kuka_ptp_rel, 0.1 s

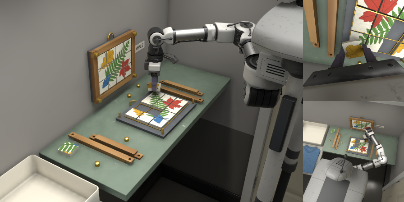R joints 62 100 -91 105 -81 87 11, 727 -79 68, 0 0 -100, -51 86 0, 53. Torso joints 617. Base. Camera -57 1033 827, 50 -69 -53, -81 -59 2

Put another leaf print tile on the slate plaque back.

PTP_REL {A1 -1.69, A2 -0.16, A3 0.30, A4 1.38, A5 -0.28, A6 0.28, A7 -7.04}
GRIP(42.8)
